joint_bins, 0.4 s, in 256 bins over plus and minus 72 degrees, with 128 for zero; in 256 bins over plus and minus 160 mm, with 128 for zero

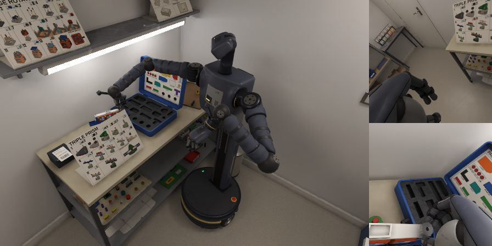R joints 89 64 -105 77 70 -105 143, 476 -556 212, 1 -1 -100, -63 -77 0, 19, tips 13 30 124, 24 65 125, 6 63 124, -10 42 56, -22 42 50. L joints 58 53 -31 133 70 -101 41, 437 203 389, 0 0 -100, -94 34 0, 21, tips 15 -29 125, 24 -65 125, 7 -65 125, -10 -41 66, -21 -39 60. Torso joints 841. Base. Camera 995 766 1192, -50 -58 -64, -77 64 2

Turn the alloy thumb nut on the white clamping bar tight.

128 128 128 128 128 128 129 86 128 122 128 128 131 128 128 134 128 128 127 131 128 128 130 128 128 128 128 128 128 128 57 128 128 128 128 128 128 128 128 128 128 128 128 128 128 128 128 128 128 128
